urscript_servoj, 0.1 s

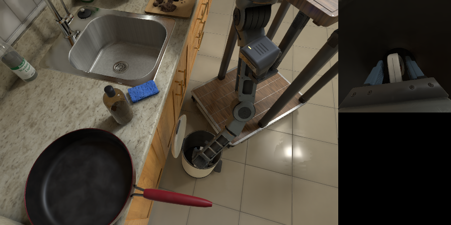R joints -70 42 102 44 104 77 151, 612 224 261, -36 -36 -86, -71 71 0, 59. Torso joints 119. Camera 914 473 1534, -18 -42 -89, -87 49 -5
servoj([-1.2145, 0.7343, 1.7742, 0.7764, 1.8223, 1.3475, 2.6431])
rq_move(94)
set_torso([0.119])

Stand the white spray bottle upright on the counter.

servoj([-1.2170, 0.7343, 1.7756, 0.7796, 1.8226, 1.3491, 2.6416])
rq_move(202)
